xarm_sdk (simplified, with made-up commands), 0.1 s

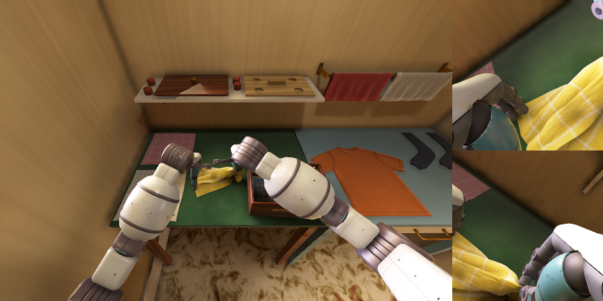R 659 -50 86, 2 -1 -100, 100 0 2, 0, tips 22 54 150, 30 70 153, 6 67 152. L 663 137 26, -9 1 -100, -100 1 9, 102, tips 21 3 153, 29 -119 154, 5 -120 154. Base. Head 0 46. Camera 187 0 683, 70 0 -72, 0 -100 0
right.set_servo_cartesian([658.7, -50.1, 86.0, 179.0, 0.3, 90.2])
right.set_gripper_position(0)
right.move_thumb(21.7, 54.1, 150.1)
right.move_index(29.7, 69.7, 153.3)
right.move_middle(5.8, 67.5, 151.5)
left.set_servo_cartesian([663.3, 136.5, 25.6, 175.1, 0.5, -90.6])
left.set_gripper_position(726)
left.move_thumb(21.3, 2.5, 153.5)
left.move_index(29.5, -119.2, 154.3)
left.move_middle(5.3, -119.8, 154.4)
base.move(0.0, 0.0, 0.0)
head.move(-0.1, 45.7)

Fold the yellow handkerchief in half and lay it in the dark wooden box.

right.set_servo_cartesian([658.8, -49.9, 85.7, 179.0, 0.3, 90.2])
right.move_thumb(23.8, 69.3, 143.8)
right.move_index(29.2, 56.9, 148.0)
right.move_middle(5.9, 65.3, 150.5)
left.set_servo_cartesian([663.2, 136.7, 26.8, 172.5, 0.4, -90.5])
left.set_gripper_position(727)
left.move_thumb(21.1, 3.0, 153.7)
left.move_index(29.9, -119.6, 155.0)
left.move_middle(5.6, -118.9, 154.6)
